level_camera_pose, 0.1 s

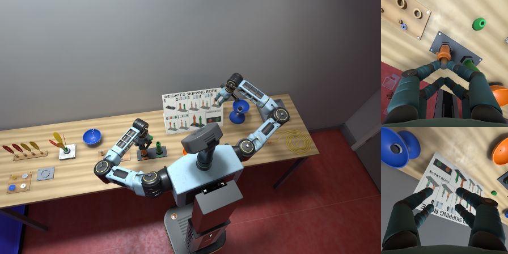R 247 1219 1005, -18 97 18, -69 0 -72, 42, tips 19 -29 131, 19 29 131, -19 29 131, -19 -29 131. L -232 1389 754, -2 100 -3, 75 3 66, 7, tips 19 10 130, 19 -13 130, -19 -5 130, -19 5 130. Base. Camera 1541, 4 84 54, 100 -4 0
R562805501482597518431500428042t500500500i500500500m500500500r500500500 L442847438498600497575503566007t500500500i500500500m500500500r500500500 B500500500

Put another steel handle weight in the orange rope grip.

R562805501482597518431501428042 Lt500502500i500498500m500498500r500502500
